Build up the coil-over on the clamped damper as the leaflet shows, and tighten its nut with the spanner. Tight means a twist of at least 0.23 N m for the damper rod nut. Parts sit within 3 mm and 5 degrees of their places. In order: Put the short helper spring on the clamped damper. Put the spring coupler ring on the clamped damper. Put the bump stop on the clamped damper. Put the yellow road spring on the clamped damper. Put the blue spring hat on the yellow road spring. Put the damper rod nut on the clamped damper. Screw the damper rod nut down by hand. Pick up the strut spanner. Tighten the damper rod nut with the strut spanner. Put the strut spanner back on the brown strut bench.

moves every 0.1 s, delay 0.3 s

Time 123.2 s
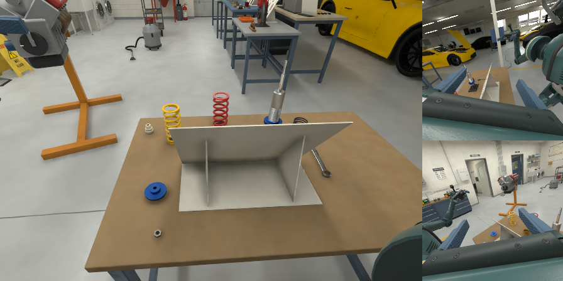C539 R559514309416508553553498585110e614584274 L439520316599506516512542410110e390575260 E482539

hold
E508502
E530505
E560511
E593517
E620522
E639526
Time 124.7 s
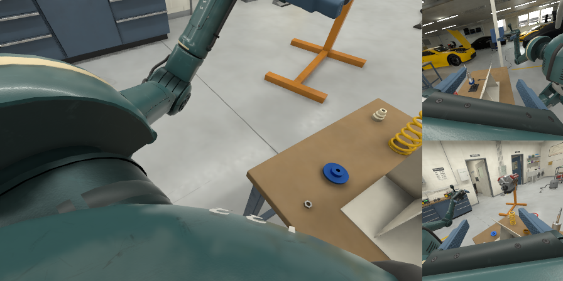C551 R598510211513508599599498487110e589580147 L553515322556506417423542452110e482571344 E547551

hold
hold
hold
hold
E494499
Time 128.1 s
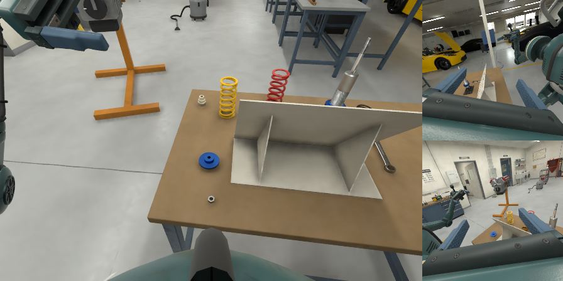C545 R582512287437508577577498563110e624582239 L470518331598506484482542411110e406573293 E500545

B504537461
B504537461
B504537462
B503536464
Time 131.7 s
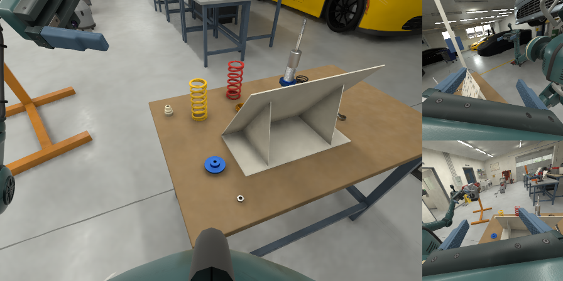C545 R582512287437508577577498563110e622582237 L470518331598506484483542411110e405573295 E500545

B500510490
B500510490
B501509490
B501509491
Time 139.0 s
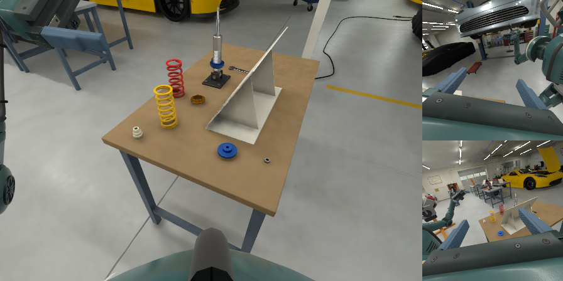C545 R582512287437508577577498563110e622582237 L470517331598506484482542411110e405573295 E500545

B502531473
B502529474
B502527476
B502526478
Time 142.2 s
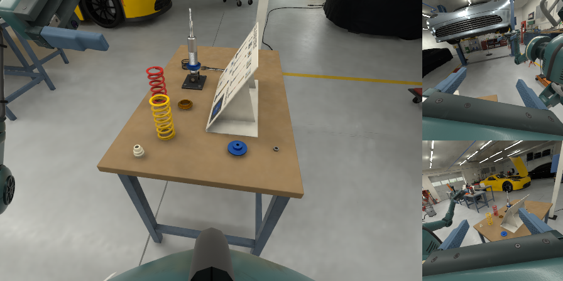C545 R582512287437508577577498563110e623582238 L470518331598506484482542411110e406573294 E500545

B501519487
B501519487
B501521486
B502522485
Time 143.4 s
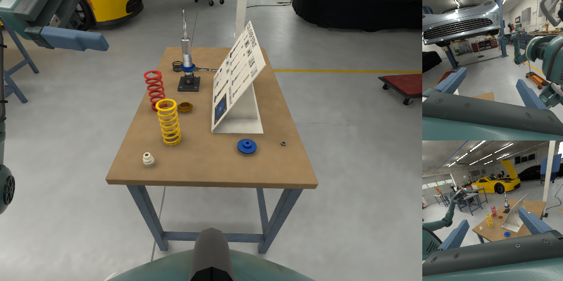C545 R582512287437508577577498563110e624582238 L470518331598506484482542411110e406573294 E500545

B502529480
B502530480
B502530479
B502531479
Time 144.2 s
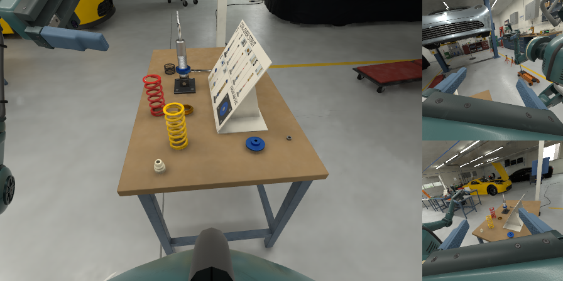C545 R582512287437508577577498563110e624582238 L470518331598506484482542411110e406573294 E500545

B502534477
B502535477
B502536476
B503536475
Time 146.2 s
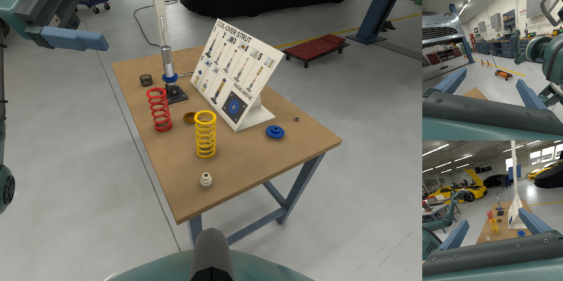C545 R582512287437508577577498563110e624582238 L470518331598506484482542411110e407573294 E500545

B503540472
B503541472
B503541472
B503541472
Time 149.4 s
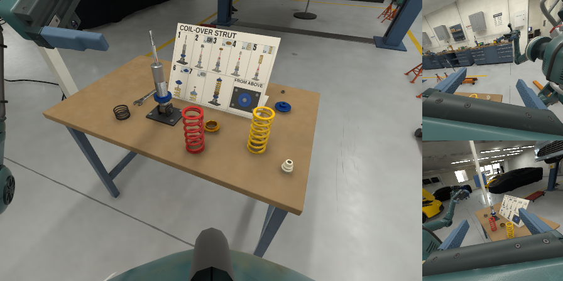C545 R582512287437508577577498563110e622582237 L470518331598506484482542411110e405573295 E500545

B502530480
B502529480
B502529480
B502528481
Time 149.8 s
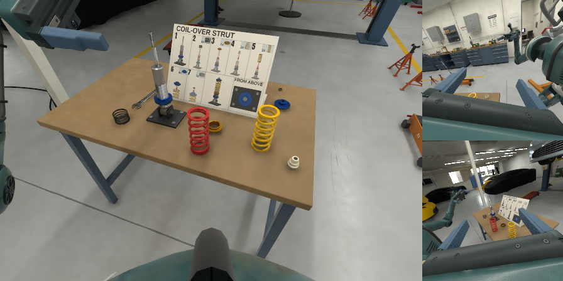C545 R582512287437508577577498563110e624582238 L470518331598506484482542411110e406573294 E500545

B502527482
B501527482
B501526482
B501525483
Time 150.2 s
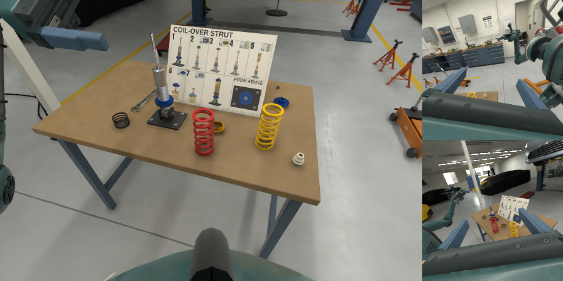C545 R582512287437508577577498563110e624582238 L470518331598506484482542411110e406573294 E500545

B502524484
B502523484
B501522485
B501521486
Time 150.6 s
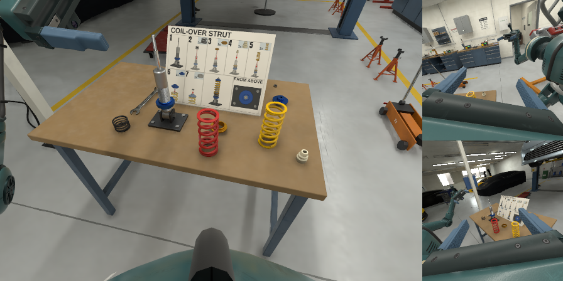C545 R582512287437508577577498563110e623582238 L470518331598506484482542411110e406573294 E500545

B501520486
B501520486
B501519487
B501518488
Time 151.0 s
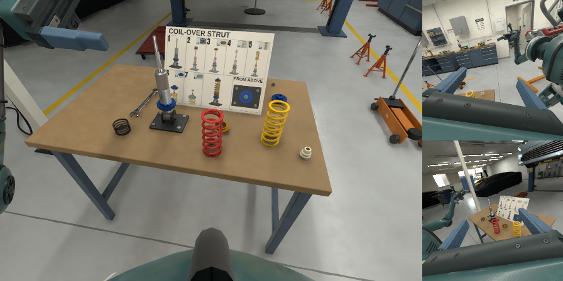C545 R582512287437508577577498563110e623582238 L470517331598506484482542411110e406573294 E500545

B501517489
B501516489
B501514490
B501513491
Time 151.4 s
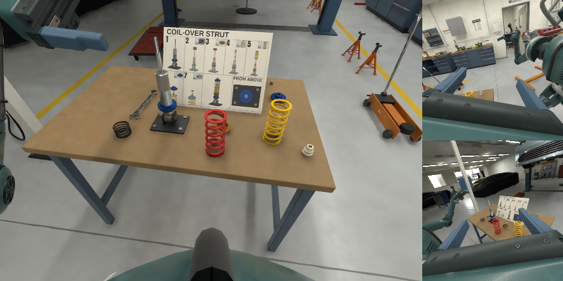C545 R582512287437508577577498563110e623582237 L470518331598506484482542411110e406573294 E500545

B501513491
B500512492
B500511493
B501510493
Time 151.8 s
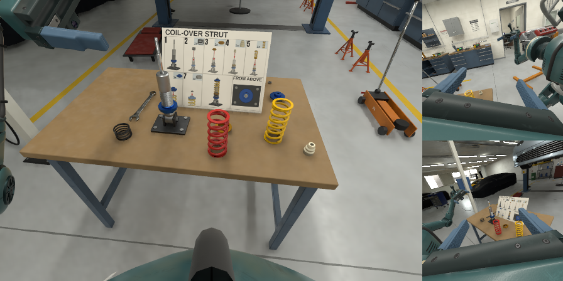C545 R582512287437508577577498563110e623582237 L470518331598506484482542411110e406573294 E500545

B501509494
B500508495
B500507495
B500506496
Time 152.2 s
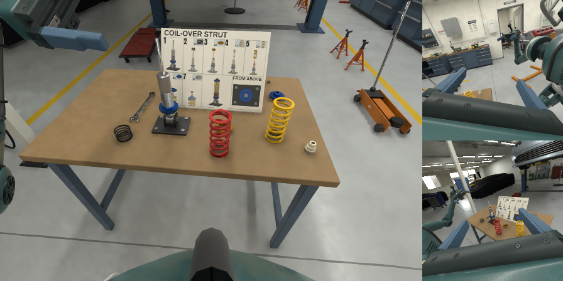C545 R582512287437508577577498563110e622582237 L470518331598506484483542411110e405573294 E500545

B500505497
B500504497
hold
B500501499
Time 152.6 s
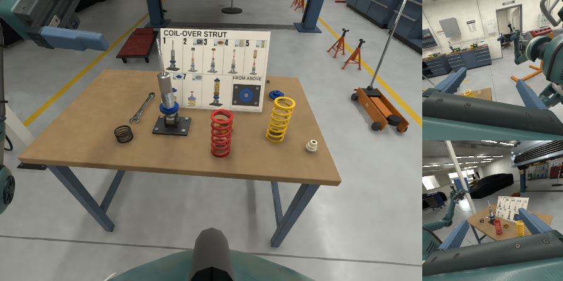C545 R582512287437508577577498563110e622582237 L470518331598506484483542411110e405573294 E500545

hold
hold
hold
hold
B503501499
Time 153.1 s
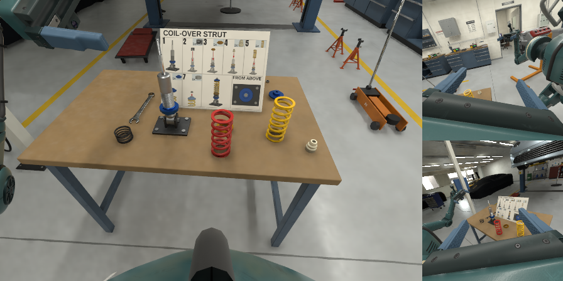C545 R582512287437508577577498563110e622582237 L470518331598506484483542411110e405573295 E500545

B511504498
B523508495
B536512493
B546516490
B553518489
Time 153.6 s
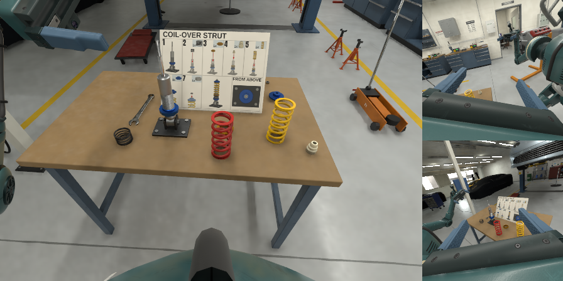C544 R582512287437508577577498563110e622582236 L470517331598507484483542411110e405573294 E500545

B556519488
B558520488
B557519488
B553518489
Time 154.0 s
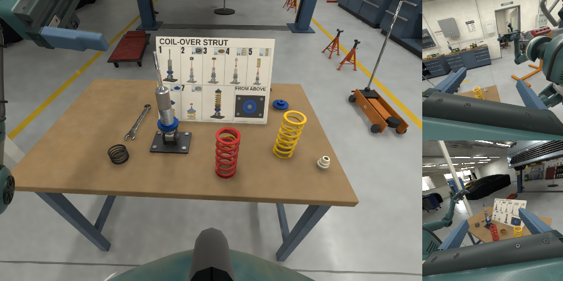C545 R582512287437508577577498563110e623582234 L470518331598506484483542411110e406573291 E500545

B546516490
B537513492
B527509494
B515505497
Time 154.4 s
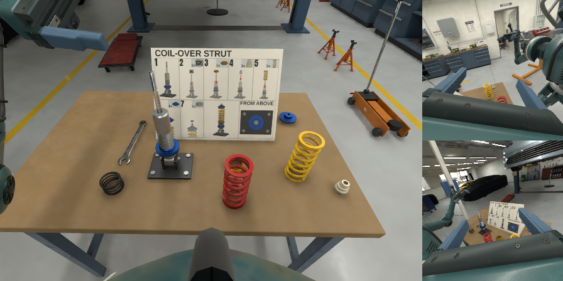C545 R582512287437508577577498563110e623582234 L470518331598506484482541411110e406573291 E500545

hold
hold
hold
hold
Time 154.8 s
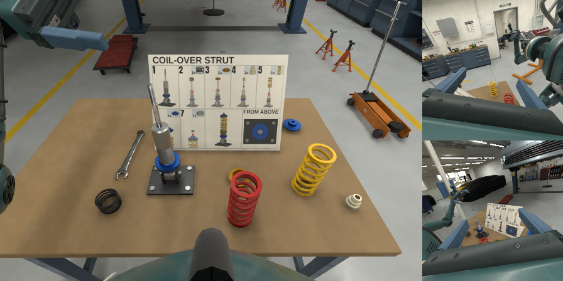C545 R582512287437508577577498564110e622582236 L470518331598506484482541411110e405573294 E500545

hold
hold
L497509499498496501477
L493518498496492503500
L489526496494489504500
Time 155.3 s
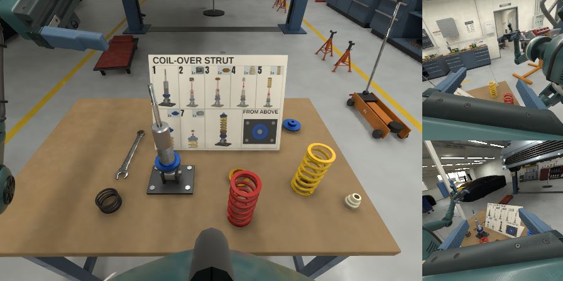C545 R582512287437508577577498563110e622582237 L470518331598506484483542411110e405573295 E500545

L488531496493487505500
L487533496493486505500
L486534495492486505500
L486534495492486505500
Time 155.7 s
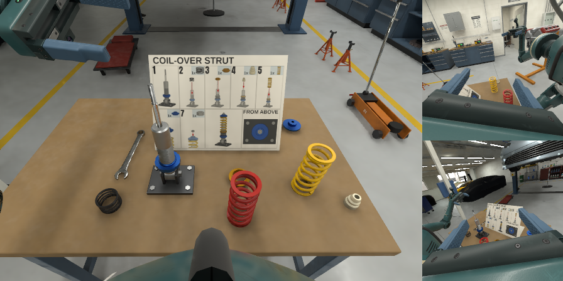C545 R582512287437508577577498564110e622582237 L467526330599510496493535406087e397580284 E500545

L486534496492486505500
L486534495492485505500
L485534495493485505500e489508461
L485534495493486506500
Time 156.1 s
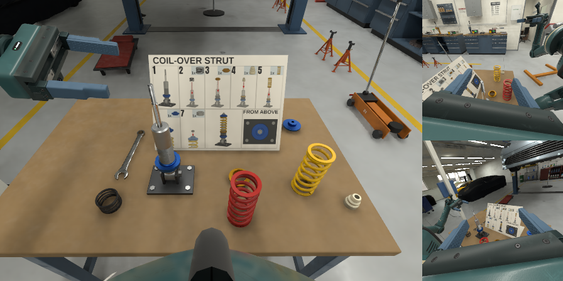C545 R582512287437508577577498564110e622582237 L461540329597517514510525404087e390584271 E500545

L485535495492486505500
L485535495492486505500
L485534495492486505500
L485534495492486505500
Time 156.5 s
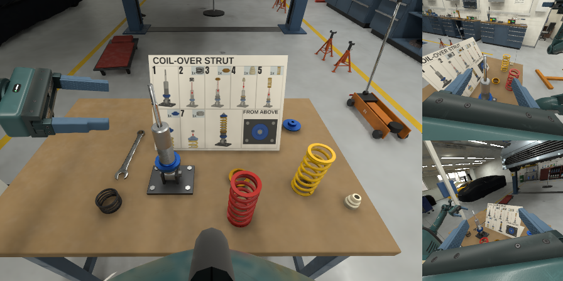C545 R582512287437508577577498564110e622582237 L455555327590527533530515406087e385588254 E500545

L484534494492485505500
L484535494492485506500
L484535494492486506500
L484535494492486505500
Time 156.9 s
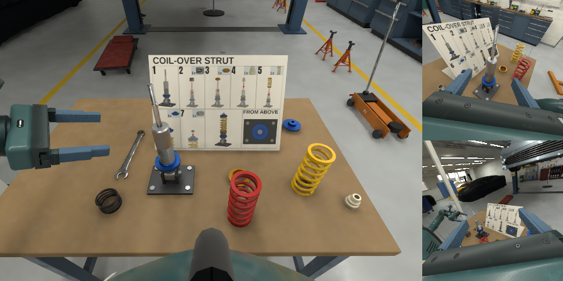C545 R582512287437508577577498564110e622582237 L448570324579538548549507413087e383589238 E500545

L483534494492485505500
L483534493492485505500
L484534493492486505500e512506479
L484534493492486505500e513507482
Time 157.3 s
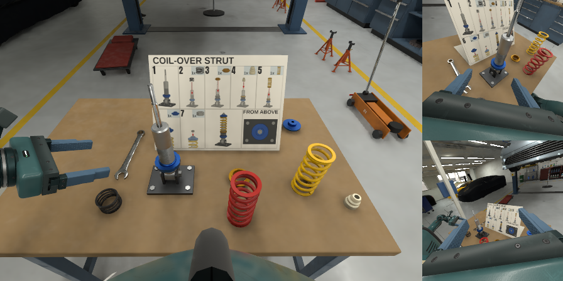C545 R582512287437508577577498564110e622582237 L441586322563551559567502426087e385590225 E500545

L484532493493486505500
L487526494494489504500
L491518496496493503500
L496509498498496502500
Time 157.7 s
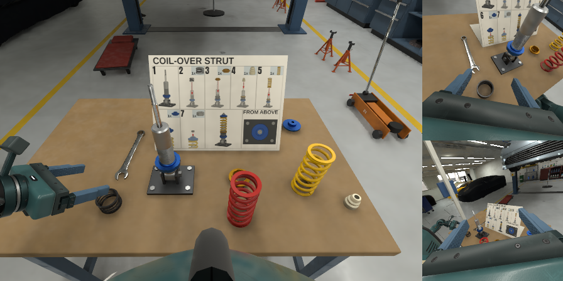C545 R582512287437508577577498564110e622582237 L432603318543563564583499445087e391593213 E500545

L499503499
hold
hold
hold
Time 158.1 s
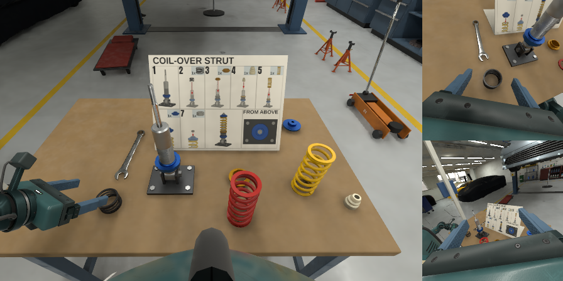C545 R582512287437508577577498563110e622582237 L429609317534568565588500453087e393594211 E500545

L503512503
L506525506
L508530507
L508529506
L505525505
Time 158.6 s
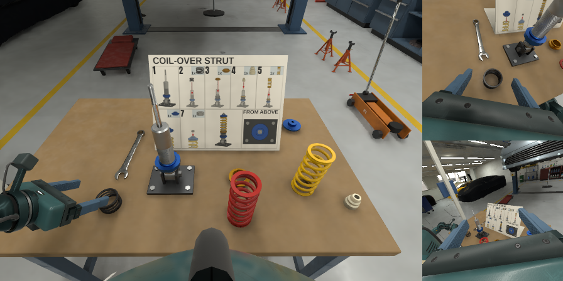C545 R582512287437508577577498563110e622582237 L430611317534568565588500453087e394595211 E500545

L503519505
L502511503
hold
hold
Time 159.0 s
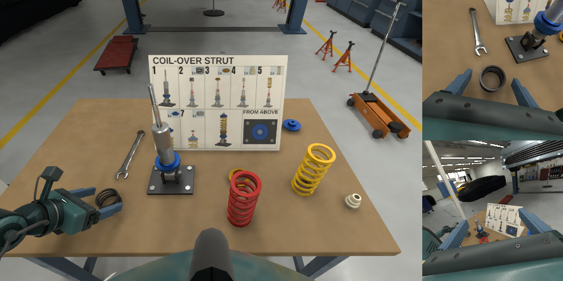C545 R582512287437508577577498563110e622582237 L433624320534568565588500453087e398598212 E500545

L500499499500500500460
L500500500500500500460
L500500500500500500460
L500500500500500500460
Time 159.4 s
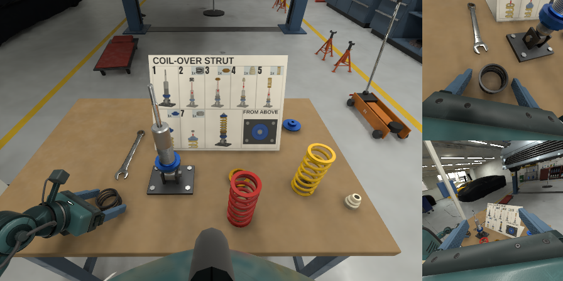C545 R582512287437508577577498563110e622582237 L433627321534568565588500453087e399599212 E500545

L500500500500500500460
L500500500500500500460
L500500500500500500490
L500500500500500500490
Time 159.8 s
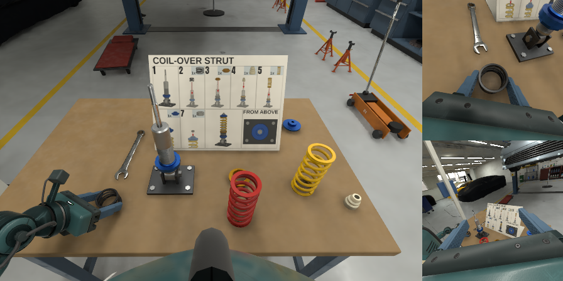C545 R582512287437508577577498563110e622582237 L433627321534568565588500453057e400599212 E500545

L500500500500500500490
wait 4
L500486501
L501471502
L504459504500501500500
L506452507500502500500
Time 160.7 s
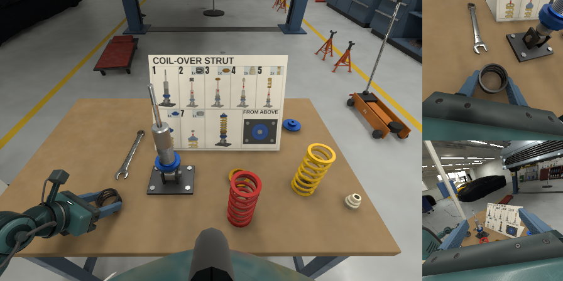C545 R582512287437508577577498563110e622582237 L433626321534568565588500453056e400599212 E500545

L508449510500502500500
L510450512500502500500
L511450513500503500500
L511450513500503500500
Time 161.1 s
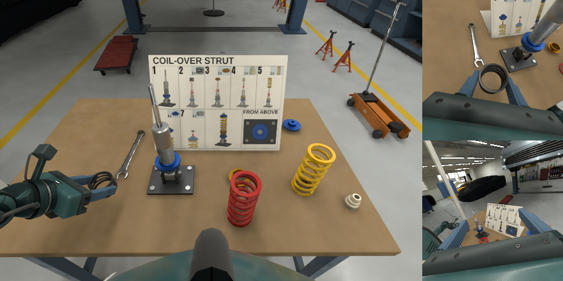C545 R582512287437508577577498563110e622582237 L435607323535568564587500451056e394598220 E500545

L510451513500503500500
L511451513500503500500
L511450513500503499500e496478552
L510449513501503499500e501476551
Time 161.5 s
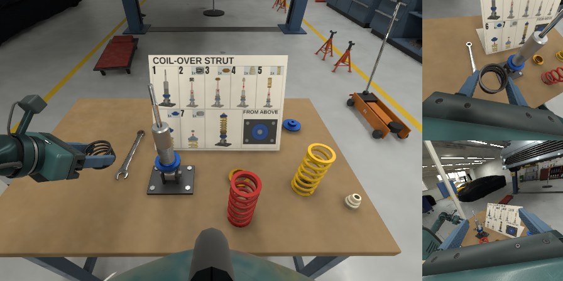C545 R582512287437508577577498563110e622582237 L441583329538569562585500447056e386591246 E500545

L511449513501503500500e504473550
L511449512501503500500e506468547
L511449512e502460540
L513450512500503499500e500455534
